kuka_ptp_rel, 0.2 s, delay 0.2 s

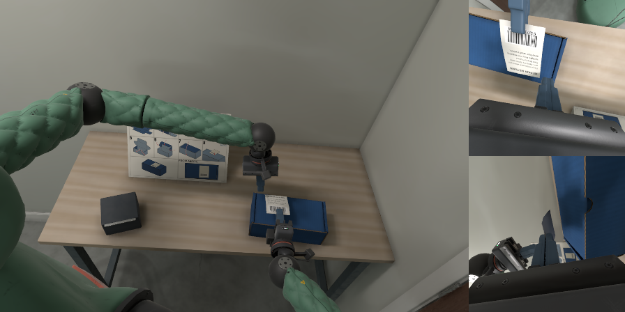R joints 6 58 -48 121 -50 -35 7, 641 -262 1006, 94 30 -18, -17 -5 -98, 0. L joints 70 14 -91 90 78 -76 90, 705 -177 1022, -10 -17 -98, -26 96 -14, 0. Torso joints 934. Base. Camera 65 -263 1882, 64 19 -75, 35 -93 7

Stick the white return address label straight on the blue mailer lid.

R: PTP_REL {A1 -0.46, A2 0.07, A3 0.82, A4 -1.73, A5 -1.28, A6 1.21, A7 2.02}
R: GRIP(0.0)
